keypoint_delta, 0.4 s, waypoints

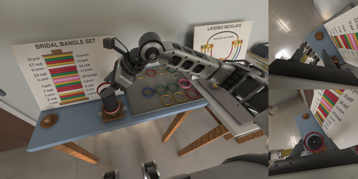R -104 273 258, -71 71 0, 0 0 100, 67. L -410 225 162, 0 100 0, 56 0 83, 60. Base. Head -11 48. Camera 452, 0 75 67, 100 0 0

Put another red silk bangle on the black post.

R501559501499499505499499495 L500500500 B500500500
